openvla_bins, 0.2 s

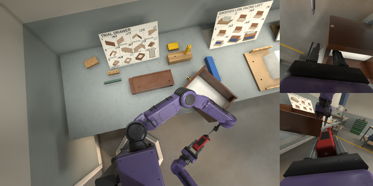R 397 346 1032, 75 -62 22, 62 55 -56, 46. L 565 152 1088, 28 -3 96, -70 -69 18, 44. Base. Camera 2008, -1 -24 -97

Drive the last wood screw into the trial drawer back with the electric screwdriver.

150 137 96 136 103 153 98 128 128 127 128 128 128 118 128 128 128
